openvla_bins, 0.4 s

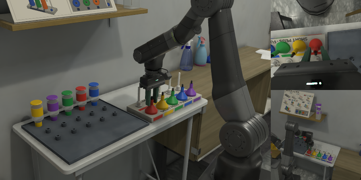R 70 50 1332, -3 92 39, -72 25 -65, 33. Base. Camera 641, 2 -92 -39

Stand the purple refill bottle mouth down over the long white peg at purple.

126 88 104 136 124 134 76 128 128 128
